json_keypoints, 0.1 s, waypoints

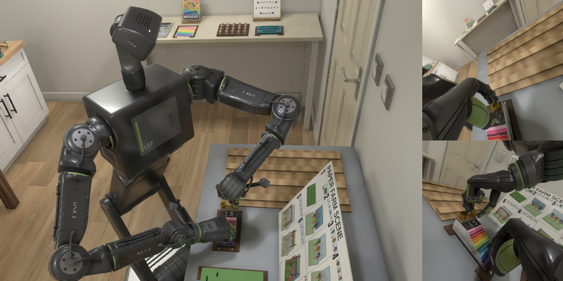R 330 31 42, -2 40 -92, 41 84 36, 0, tips 21 44 80, 17 48 125, 6 44 74, -10 40 66, -22 38 60. L 284 129 71, 1 0 -100, 81 -59 1, 19, tips 15 -30 124, 23 -63 125, 6 -65 125, -10 -41 57, -22 -42 51. Base. Camera 914 -488 1069, -59 51 -63, 69 72 -7
{"right": {"points": [332.5, -17.1, 151.9, 326.3, 22.6, 38.4, 334.5, 39.4, 45.6], "thumb": [21.2, 44.4, 80.2], "index": [17.2, 47.8, 124.5], "middle": [5.9, 43.6, 74.3], "ring": [-10.2, 39.9, 66.2], "little": [-22.2, 38.3, 60.2]}, "left": {"points": [282.4, 128.4, 190.5, 299.4, 117.2, 70.7, 267.7, 140.2, 70.4], "thumb": [15.3, -29.7, 123.8], "index": [23.4, -62.8, 125.3], "middle": [5.9, -64.9, 125.5], "ring": [-9.8, -41.5, 56.7], "little": [-21.9, -41.6, 51.0]}, "base": [0.0, 0.0, 0.000]}

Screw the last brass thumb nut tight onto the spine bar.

{"right": {"points": [332.5, -17.4, 151.8, 326.3, 22.4, 38.3, 334.5, 39.1, 45.5], "thumb": [20.8, 44.2, 80.1], "index": [16.9, 48.6, 125.0], "middle": [5.7, 43.9, 74.4], "ring": [-10.3, 40.1, 66.7]}, "left": {"points": [281.4, 130.0, 190.2, 301.4, 123.9, 70.5, 264.0, 136.3, 70.0], "thumb": [15.8, -29.1, 123.9], "index": [23.3, -64.5, 125.3], "middle": [5.7, -65.0, 125.4], "ring": [-9.7, -41.9, 56.3], "little": [-21.9, -40.6, 52.0]}, "base": [0.6, 0.3, 0.000]}
